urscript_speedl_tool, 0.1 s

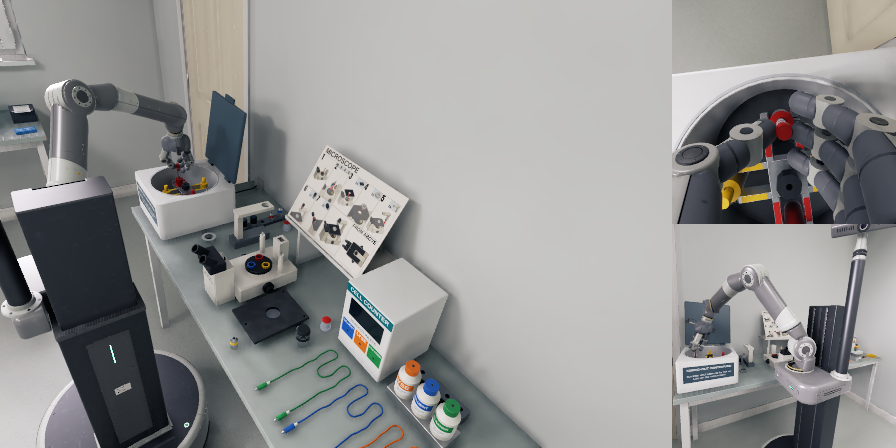R -594 848 1601, -14 94 33, 89 -3 45, 12, tips 0 -19 176, 30 13 178, 0 16 179, -30 15 178. Base. Camera 1844, 7 56 83, 99 -12 0

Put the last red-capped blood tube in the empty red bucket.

speedl(in_tool([-0.036, -0.003, 0.081, 0.00, 0.00, 0.00]), a=5)
rq_move(255)
set_thumb([0.000, 0.013, -0.002])
set_index([0.000, 0.000, 0.000])
set_middle([0.000, 0.000, 0.000])
set_ring([0.000, 0.000, 0.000])
set_base([0.000, 0.000, 0.00])
